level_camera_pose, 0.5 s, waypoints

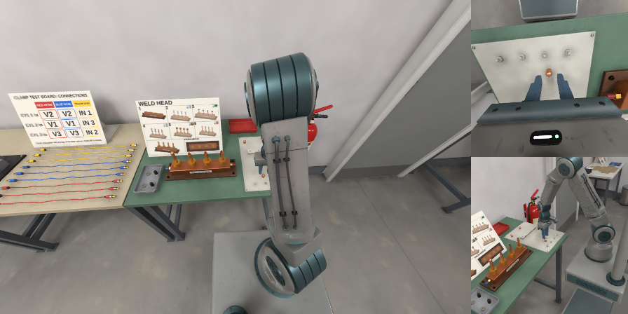R 140 627 443, 0 100 0, -100 0 -7, 30. Base. Head -2 50. Camera 678, 0 76 65, 100 0 0
R535657361500600500400500493030 B500500500 E500500

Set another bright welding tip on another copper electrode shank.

R535665361500600500400500493030 E501500
